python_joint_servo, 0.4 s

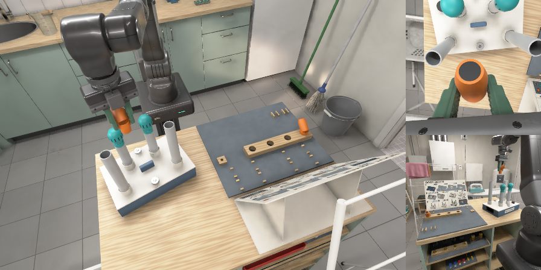R joints 11 33 45 0 101 -23, 595 -174 372, 0 0 -100, -21 98 0, 33. Torso joints 467. Base. Camera 1084 -108 800, -64 19 -74, 33 94 -5
arm.servo_j([0.197, 0.582, 0.791, 0.000, 1.771, -0.404])
arm.gripper.move(0.033)
torso.move(0.467)
base.move(0.000, 0.000, 0.000)

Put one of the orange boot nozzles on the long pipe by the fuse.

arm.servo_j([0.265, 0.618, 0.801, 0.001, 1.721, -0.485])
arm.gripper.move(0.019)
